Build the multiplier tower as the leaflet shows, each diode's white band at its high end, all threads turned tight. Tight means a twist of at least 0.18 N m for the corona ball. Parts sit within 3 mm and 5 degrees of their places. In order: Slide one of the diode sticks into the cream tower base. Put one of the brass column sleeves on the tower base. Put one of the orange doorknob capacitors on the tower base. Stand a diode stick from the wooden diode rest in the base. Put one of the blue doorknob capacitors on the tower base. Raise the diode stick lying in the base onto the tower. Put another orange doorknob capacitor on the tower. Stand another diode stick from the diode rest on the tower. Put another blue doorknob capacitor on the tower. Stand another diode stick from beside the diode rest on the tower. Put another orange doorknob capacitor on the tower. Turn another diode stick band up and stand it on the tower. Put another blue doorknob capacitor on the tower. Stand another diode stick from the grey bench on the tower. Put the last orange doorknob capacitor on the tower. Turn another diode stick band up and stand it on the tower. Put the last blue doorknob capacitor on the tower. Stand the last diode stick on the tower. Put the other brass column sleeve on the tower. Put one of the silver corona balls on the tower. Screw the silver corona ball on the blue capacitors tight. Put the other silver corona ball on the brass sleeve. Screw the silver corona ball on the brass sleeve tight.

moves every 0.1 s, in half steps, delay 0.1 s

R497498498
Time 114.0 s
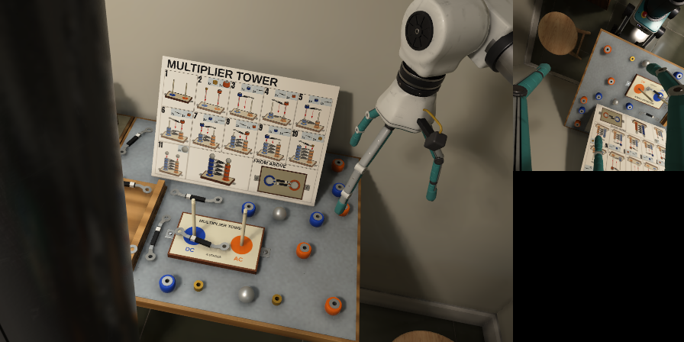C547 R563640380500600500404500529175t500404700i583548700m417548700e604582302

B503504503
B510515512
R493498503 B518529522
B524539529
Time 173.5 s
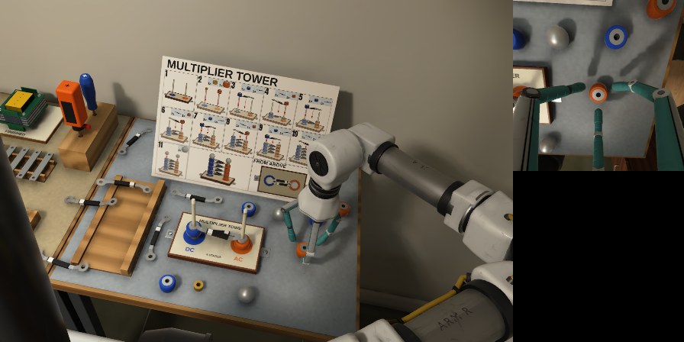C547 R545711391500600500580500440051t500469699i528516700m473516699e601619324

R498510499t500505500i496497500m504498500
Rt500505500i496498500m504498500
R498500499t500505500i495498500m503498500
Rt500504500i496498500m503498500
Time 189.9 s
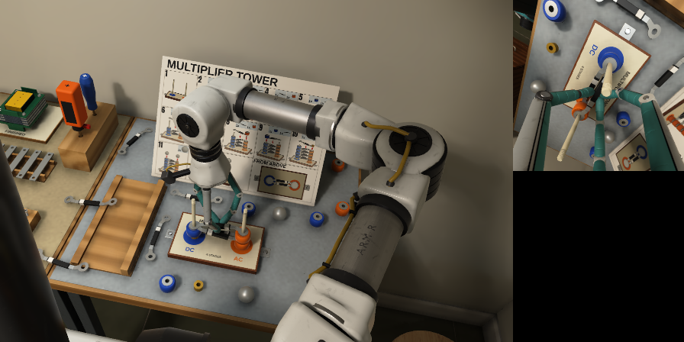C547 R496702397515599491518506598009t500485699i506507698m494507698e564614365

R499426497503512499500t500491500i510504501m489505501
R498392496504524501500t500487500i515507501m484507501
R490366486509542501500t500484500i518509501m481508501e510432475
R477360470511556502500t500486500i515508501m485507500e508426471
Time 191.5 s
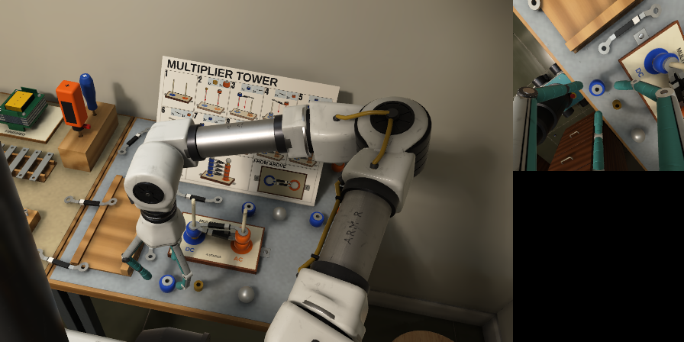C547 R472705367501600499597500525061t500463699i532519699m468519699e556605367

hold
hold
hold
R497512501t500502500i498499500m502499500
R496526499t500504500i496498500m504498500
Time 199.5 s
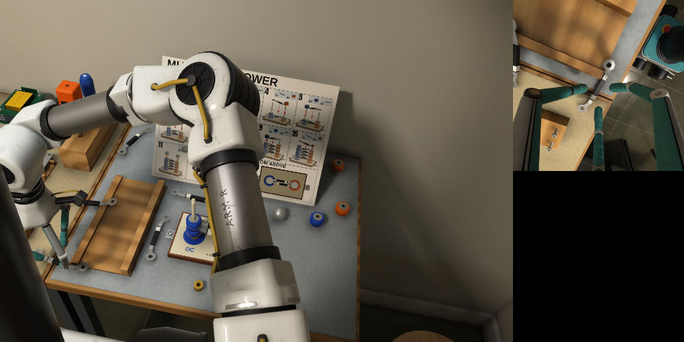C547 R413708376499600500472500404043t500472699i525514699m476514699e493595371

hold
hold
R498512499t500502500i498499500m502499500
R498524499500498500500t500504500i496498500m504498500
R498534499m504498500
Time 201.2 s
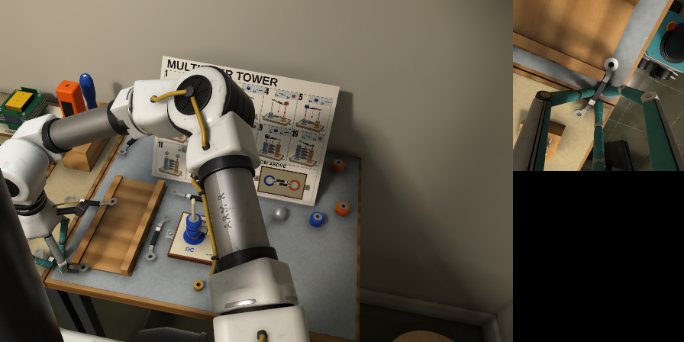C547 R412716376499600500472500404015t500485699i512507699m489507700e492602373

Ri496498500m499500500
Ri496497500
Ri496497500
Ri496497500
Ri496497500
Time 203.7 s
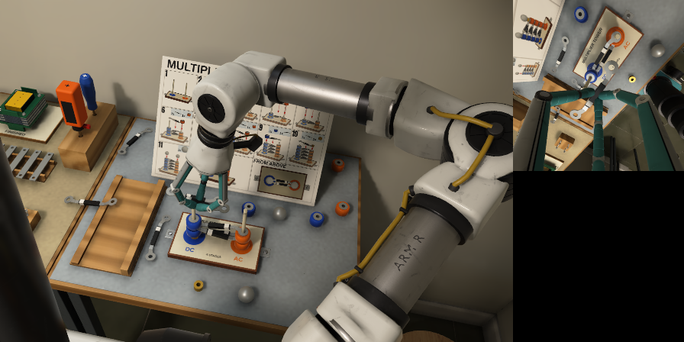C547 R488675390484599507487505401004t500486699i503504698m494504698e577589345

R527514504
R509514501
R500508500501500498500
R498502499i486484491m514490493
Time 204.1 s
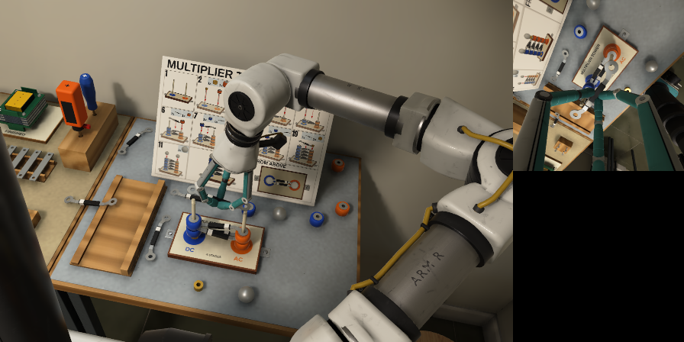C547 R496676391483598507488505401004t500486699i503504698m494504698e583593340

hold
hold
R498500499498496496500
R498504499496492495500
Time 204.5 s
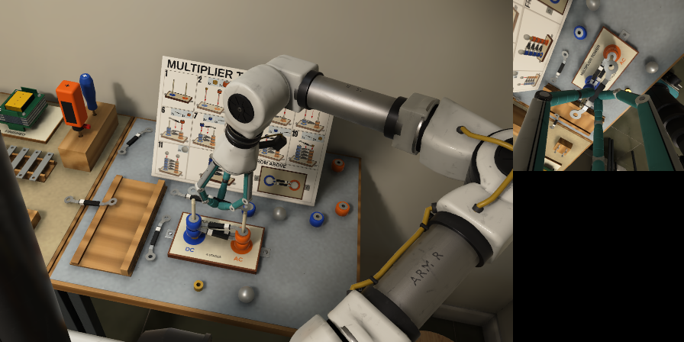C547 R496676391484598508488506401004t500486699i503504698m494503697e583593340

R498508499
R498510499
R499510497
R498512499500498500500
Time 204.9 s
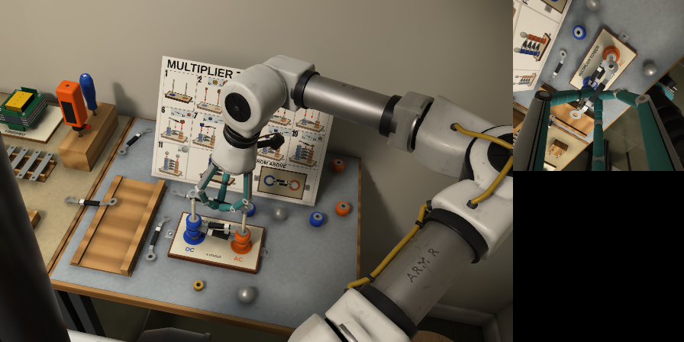C547 R496678391486599505492504400004t500486699i503504698m494503697e582593342

R498512499i487484492m514489494
R498510499e501500498
R498506499e502498497
Re502498497
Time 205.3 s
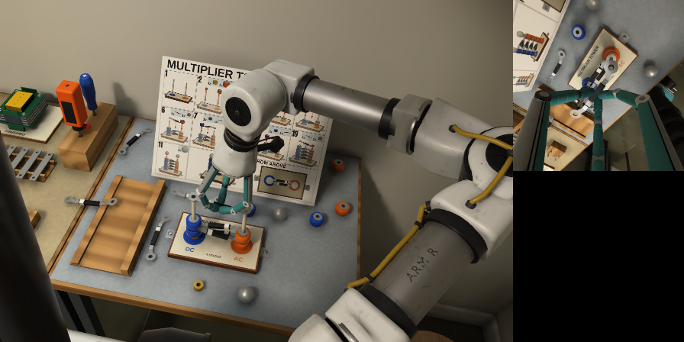C547 R497680391486599505493504400004t500486699i503503698m494503698e582594342

hold
hold
hold
R497504498
R497510498
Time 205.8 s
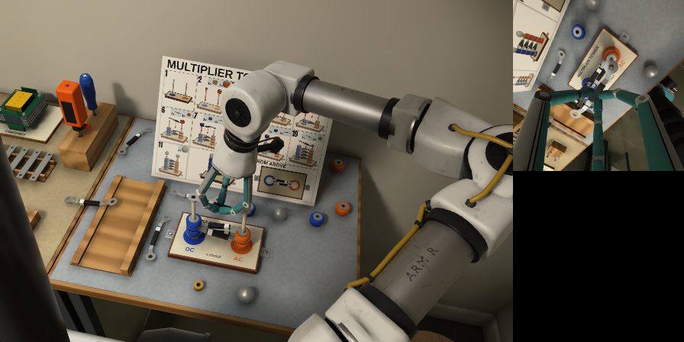C547 R497680391486599505493504400004t500486699i503503698m494503698e582593342

R497516498t500517494i487483492m513490494
R497516498
hold
hold
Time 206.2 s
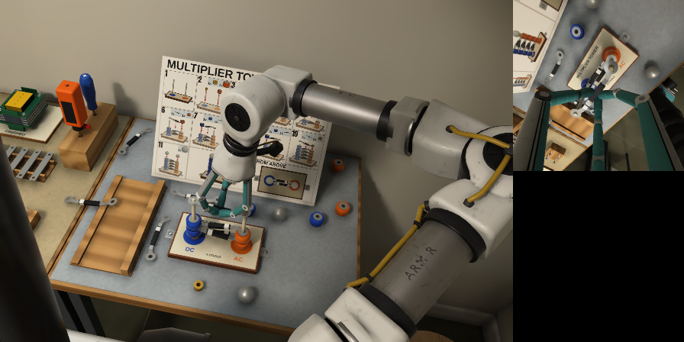C547 R496683391486599505493504400004t500486699i503503698m494503698e582594343

hold
hold
R498490496
R498482496
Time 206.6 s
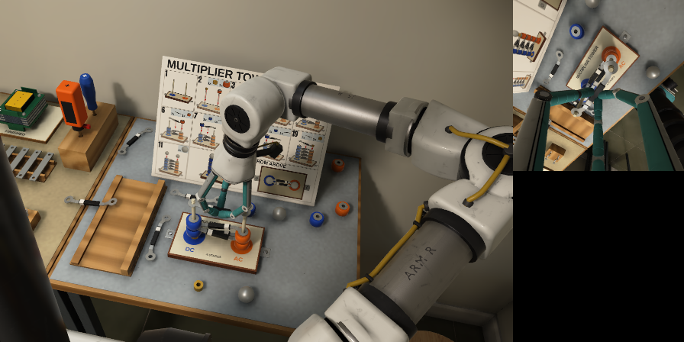C547 R496683391486599505493504400004t500486699i503503698m494503698e582594343

R498480496
hold
R498498499t500518494i488483492m512490494
R498506499
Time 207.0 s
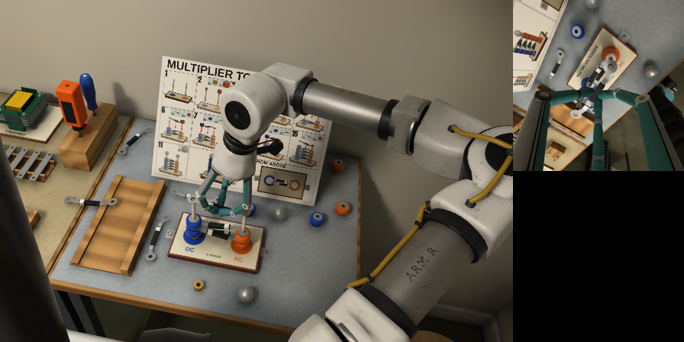C547 R496681391486599505493504400004t500485699i503503698m494503698e582594342

R498512499
R497512498
R497508498
R497504498m511490494
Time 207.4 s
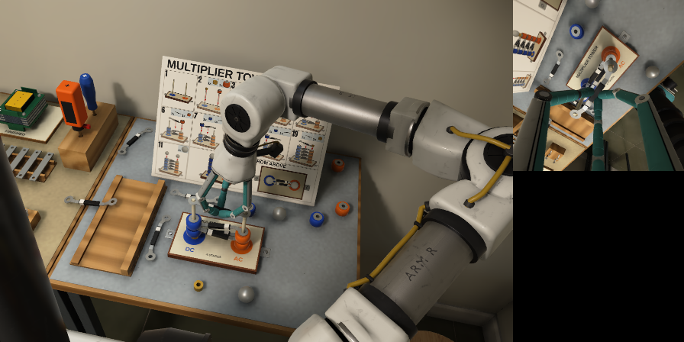C547 R496683391486599505493504400004t500485699i503503698m494502698e582594343

hold
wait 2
R498500499500502500500
R498502499
R498508499
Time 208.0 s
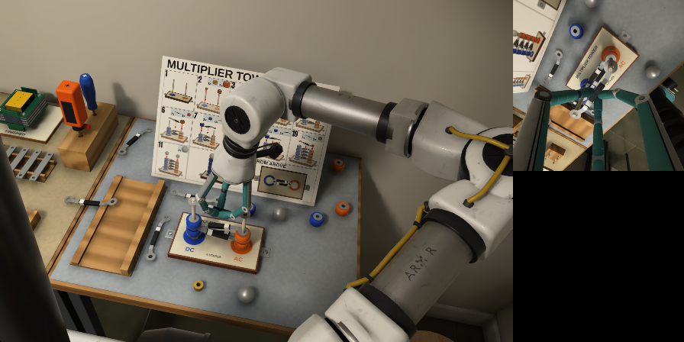C547 R496684391486599505492504400004t500485699i503503698m494502698e582595343

R497514498
R497512498
hold
hold
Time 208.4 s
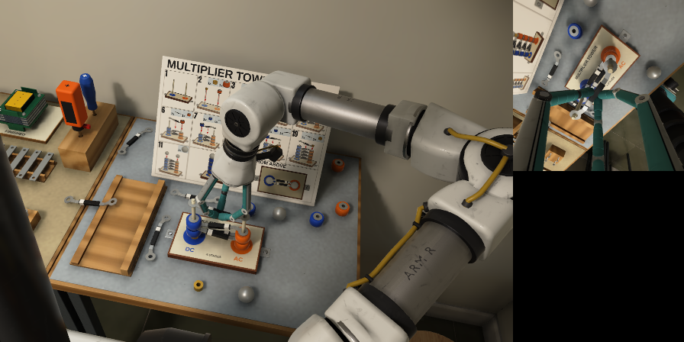C547 R496685391485599505492504400004t500485699i503503698m494502698e582595343

hold
R498492499m510491494
R498484499
R498482499
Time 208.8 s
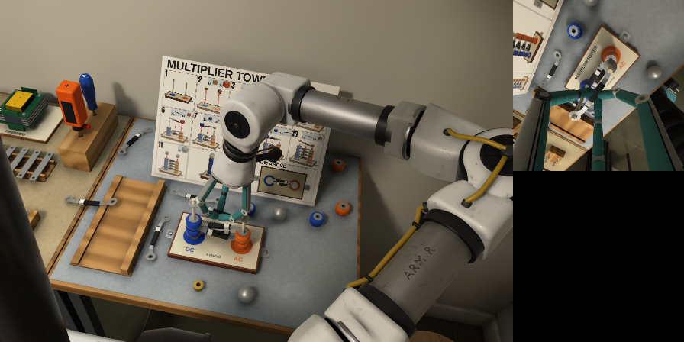C547 R496686391485599505492504400004t500485699i503503698m494502698e582596343

hold
R497500501
R497512501i489483492m509490495
R497514498
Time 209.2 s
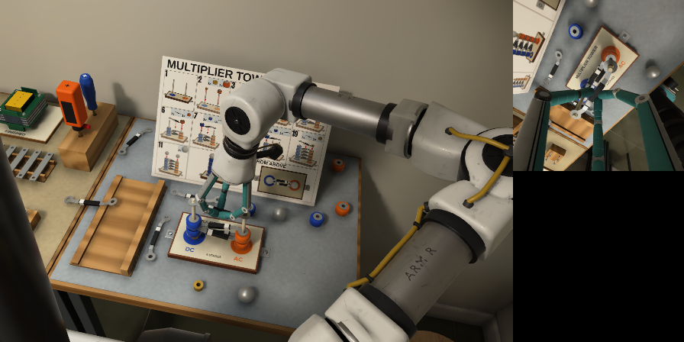C547 R496684391485599505492504400004t500485699i503503698m494503697e582595343

hold
hold
hold
hold
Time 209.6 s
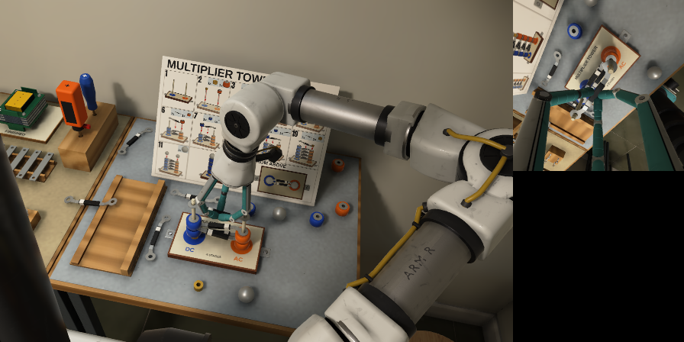C547 R496686391486599505492504400004t500485699i503503698m494502697e582596344

R498530499
R498560499
R498570499
R497556501e499522512
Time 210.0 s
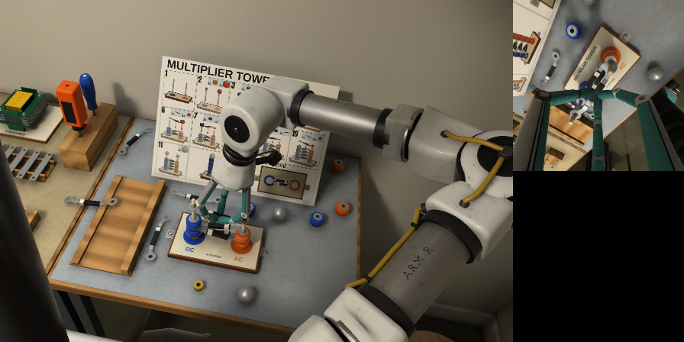C547 R496690391486599505492504400004t500485699i503503698m494502697e582598345

R497536498
R497522498
R497512498
Rt501519493m509491496
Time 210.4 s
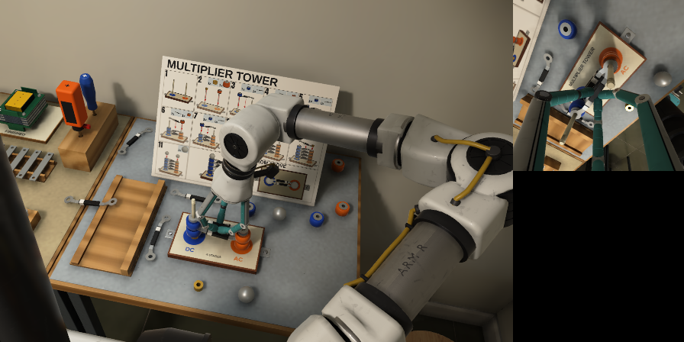C547 R496698391486599505492504400004t500485699i503503698m494502697e581600346

hold
hold
R498500499t500514495i490489495m507493497
Rt500505499i497496499m502497499
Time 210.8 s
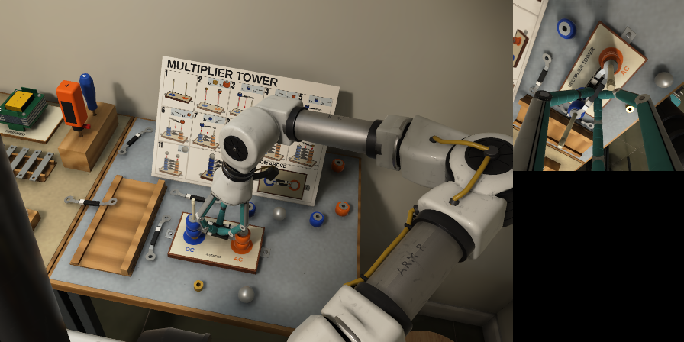C547 R496699391485599505492504400004t500485699i503503698m494503698e581601347

Rt500499500i501500500m499500500
R498496499t500499500i501500500m499500500
R501484498t500499500i502500500m499501500
R507472497500502500500t500498500i502501500m498501500
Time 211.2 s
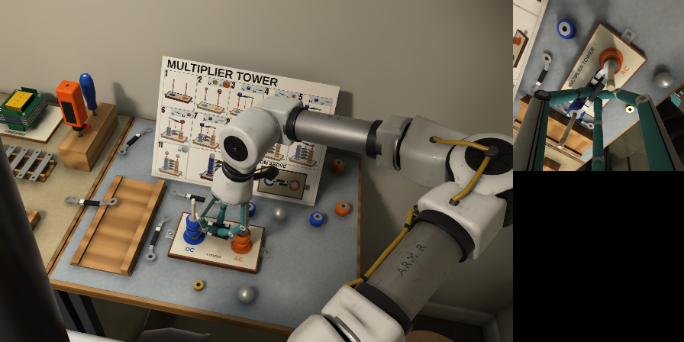C547 R496699391485599505492504400008t500483699i504504699m492503698e581601347

R536460493500508500500t500495500i507503500m493504500
R571456488500516500500t500488500i518509500m488507501
R611460484499526502500t500485500i520510500m484510501
R636470479498534503500t500484500i519510501m484510501e586522382
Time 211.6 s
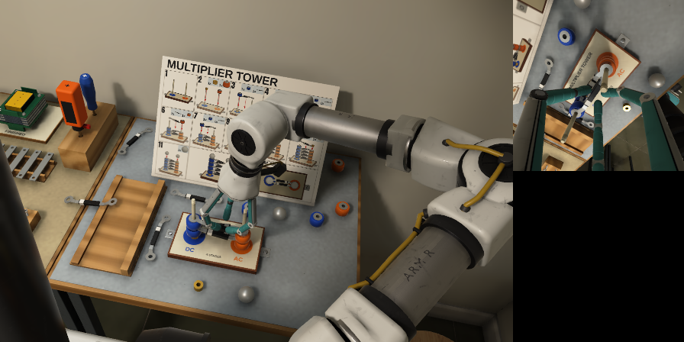C547 R501694390486599506488504401025t500476699i513508699m485508699e585600342

R651478482498542503500m488507500e586532370
R653482488497550505500t500497500e574538374
R652480507497554505500t500502500i502501500e558538390
R648480528495558504500t500502500e543530413
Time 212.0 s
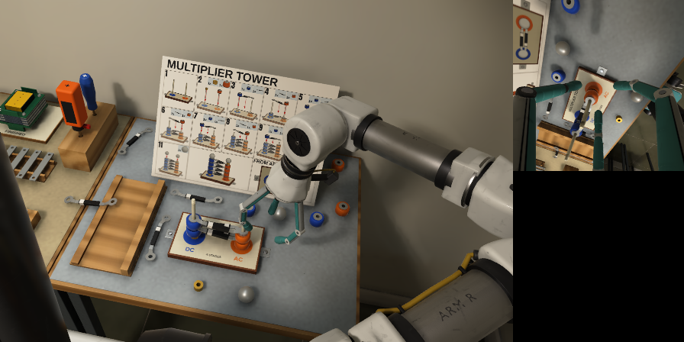C547 R524690388485598508467503406062t500461699i531518700m468518699e599604322

R637478555495560504500
R626478579495562507500
R607476602495564507500
R592476616495564507500
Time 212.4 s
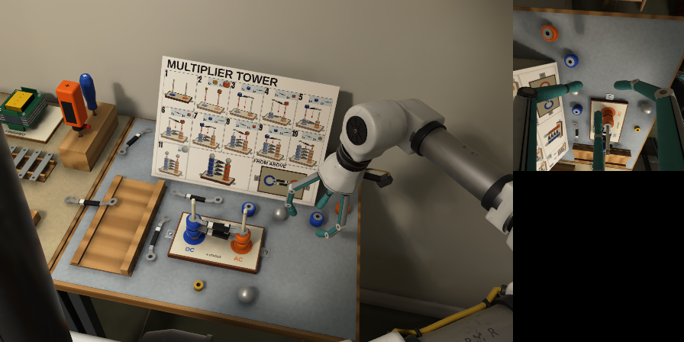C547 R547687396484598510438498421061t500463699i532519700m468518699e604608312

R581476630497562508500e471486567
R572476636497560508500
R569478639497558508500
R567484640498554506500
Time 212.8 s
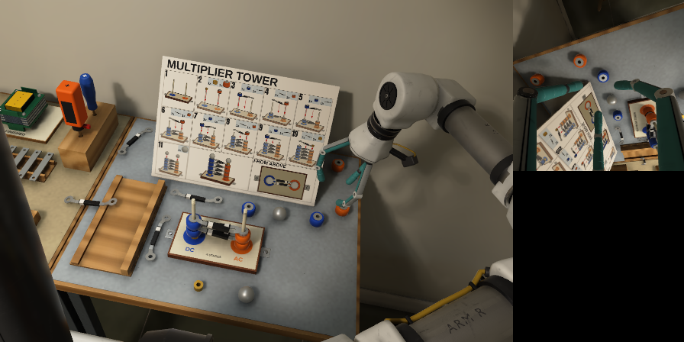C547 R562683416483598513415492447061t500463699i532519700m468518699e600606321

R563500642498550506500
R555520639500544507500
R543554629501534506500
R527584613501524503500
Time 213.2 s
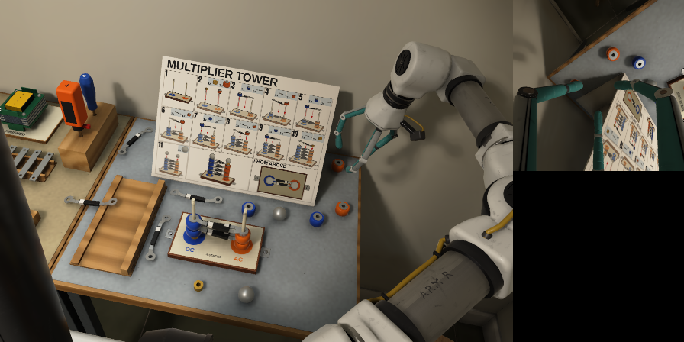C547 R572683439483597515404487473061t500463699i532519700m468518699e591607338

R511606587
R497612561
R491594535
R490568518
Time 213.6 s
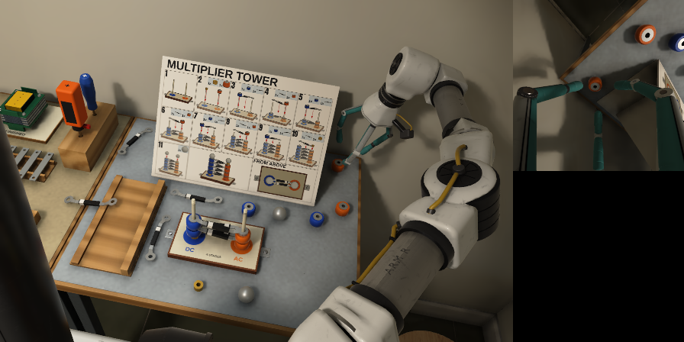C547 R576698455483597516403485483062t500463699i532519700m468518699e580619353

R493538507503502499500
hold
hold
hold
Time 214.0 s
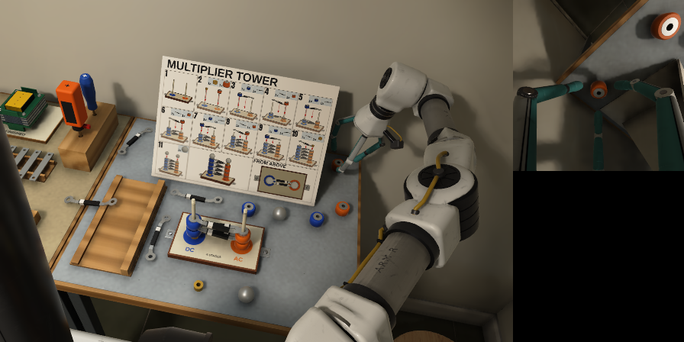C547 R575707458483597517402486484062t500463699i532519700m468518699e578624356

hold
hold
hold
R496496495
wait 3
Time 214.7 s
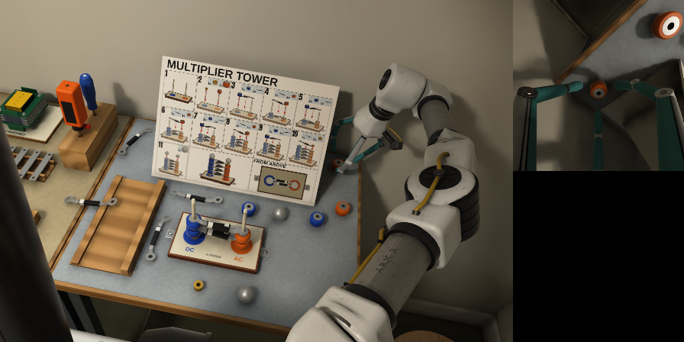C547 R575707458483597517402486484062t500463699i532519700m468518699e578624356

hold
R494508498t500505500i495497499m504498500
R492522502
R491530503t500505500i496497500m504498500
R491532503t500505500i496498500m504498500
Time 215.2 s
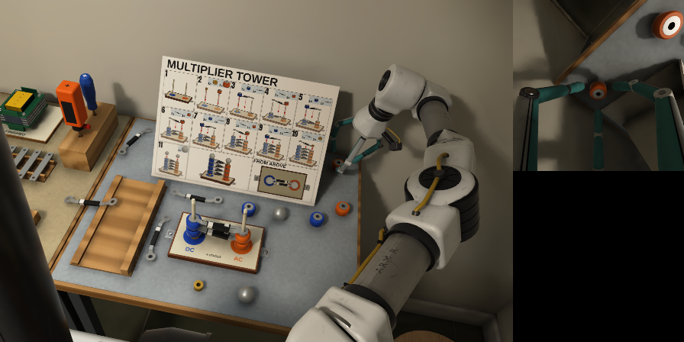C547 R575708458483597517402486484054t500467699i528517699m471517699e578625356

R493524503501500498500t500505500i496498500m504498500
R494518501t500505500i496498500m504498500
R496510499t500505500i496498500m504498500
Rt500505500i496498500m504498500
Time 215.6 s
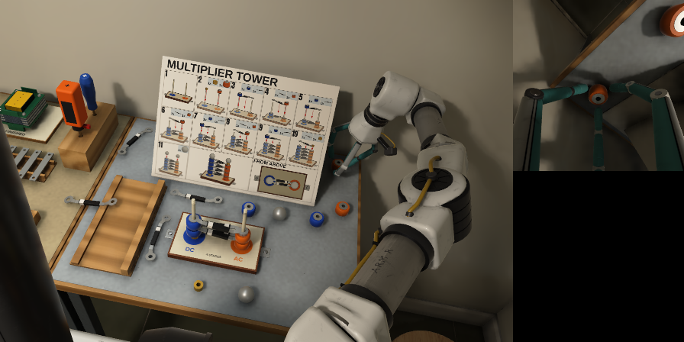C547 R574713459483597518402486484043t500473699i524514699m475514699e577628357

Rt500505500i496498500m504498500
Rt500505500i497498500m504498500
Rt500505500i497498500m504498500
Rt500499500i501500500m499500500
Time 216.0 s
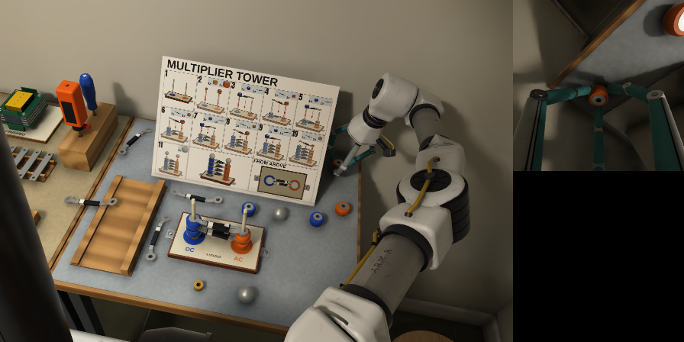C547 R574714459483597518402486484032t500479700i519511699m480512699e577628357

R498494496t500503499i495497499m505496499
R499484494t500508497i490494496m510493496
R503468492t500512496i486492495m514491495
R509436487500494500500m513492496e502470497
